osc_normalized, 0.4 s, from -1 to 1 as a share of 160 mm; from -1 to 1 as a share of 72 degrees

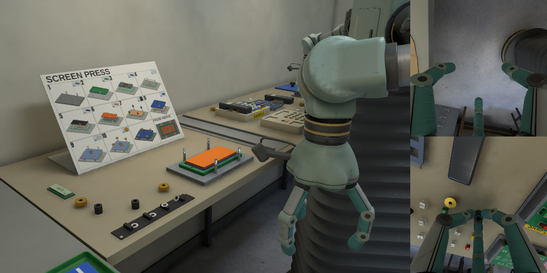R 71 -789 860, 0 0 -100, -68 -73 0, 13, tips 0 -15 146, 12 7 147, -13 7 147. L 304 504 921, -1 1 -100, 20 -98 -1, 95, tips 0 55 146, 48 -28 146, -48 -27 147. Base. Camera 430 952 1229, 8 -94 -34, -100 -9 0

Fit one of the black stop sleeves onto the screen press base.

[0.239, 0.492, 0.133, 0.001, 0.000, -0.015, 0.99, 0.000, 0.000, 0.000, 0.000, 0.000, 0.000, 0.000, 0.000, 0.000, -0.001, 0.002, 0.000, 0.000, 0.000, 0.000, -0.34, 0.000, 0.000, 0.000, 0.000, 0.000, 0.000, 0.000, 0.000, 0.000, 0.000, 0.000, 0.000]
